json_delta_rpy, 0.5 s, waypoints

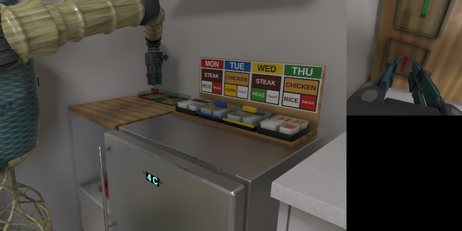R 811 354 85, 0 0 -100, -99 -16 0, 32. Base. Camera 77 -925 315, 53 80 -27, 83 -56 -1

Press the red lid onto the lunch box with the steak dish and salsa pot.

{"arm": {"position": {"x": 2.0, "y": 2.5, "z": -0.5}, "rotation": {"roll": 0.1, "pitch": -0.3, "yaw": 0.0}}}
